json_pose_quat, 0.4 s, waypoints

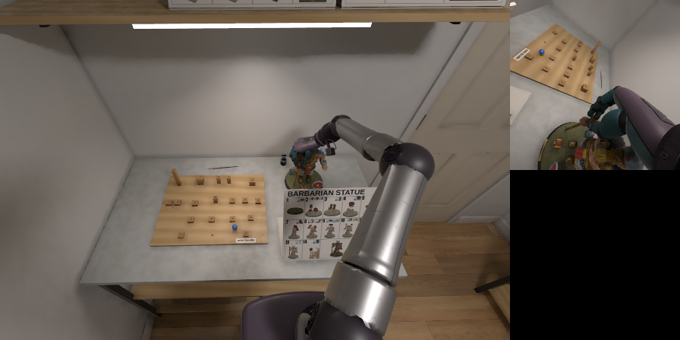R 680 -58 198, 2 2 -100, 24 97 2, 6, tips 15 36 124, 24 56 125, 6 58 126, -10 43 56, -22 42 51. Base. Camera 21 150 900, 66 -2 -75, -3 -100 0
{"arm": {"position": [0.680, -0.058, 0.198], "rotation": [0.011, 0.123, 0.992, 0.011], "gripper": 0.006, "thumb": [0.015, 0.036, 0.124], "index": [0.024, 0.056, 0.125], "middle": [0.006, 0.058, 0.126], "ring": [-0.010, 0.043, 0.056], "little": [-0.022, 0.042, 0.051]}, "base": [0.000, 0.000, 0.000]}

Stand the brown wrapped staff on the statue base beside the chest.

{"arm": {"position": [0.680, -0.058, 0.197], "gripper": 0.015, "thumb": [0.015, 0.032, 0.123], "index": [0.023, 0.062, 0.125], "middle": [0.006, 0.063, 0.125], "ring": [-0.010, 0.042, 0.058], "little": [-0.022, 0.041, 0.052]}}
